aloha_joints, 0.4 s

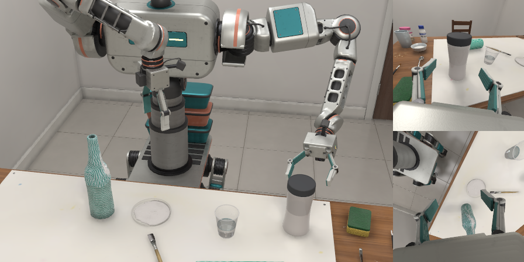R joints 136 -3 -116 89 -68 82 101, 457 64 279, 0 0 -100, 77 64 0, 115. L joints 62 104 -107 115 65 38 161, 479 545 119, 94 -26 -23, -30 -94 -15, 115. Torso joints 248. Camera 1717 409 1030, -84 -14 -52, -17 99 -1
[1.088, 1.822, -1.866, 2.005, 1.130, 0.668, 2.808, 0.80, 2.380, -0.055, -2.019, 1.559, -1.188, 1.437, 1.757, 0.80, 0.248]

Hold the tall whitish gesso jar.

[1.086, 1.747, -1.942, 1.933, 1.088, 0.872, 2.871, 0.80, 2.373, -0.053, -2.041, 1.565, -1.182, 1.414, 2.321, 0.80, 0.247]
